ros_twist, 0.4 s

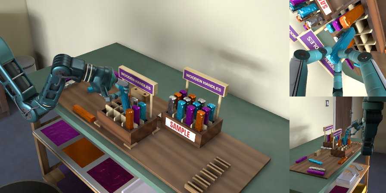R 380 -389 221, 69 -1 -72, -35 87 -35, 20, tips 0 -23 152, 8 4 150, -20 11 151. Base. Camera -261 -1127 834, 61 58 -55, 70 -71 2

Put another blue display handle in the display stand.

twist: {linear: {x: 0.004, y: 0.000, z: -0.008}, angular: {x: 0.02, y: -0.02, z: 0.00}}
gripper: {position: 0.005}
thumb: {thumb_x: 0.000, thumb_y: 0.000, thumb_z: 0.000}
index: {index_x: 0.000, index_y: 0.000, index_z: 0.000}
middle: {middle_x: 0.000, middle_y: 0.000, middle_z: 0.000}
cmd_vel: {linear: {x: 0.000, y: 0.000}, angular: {z: 0.000}}
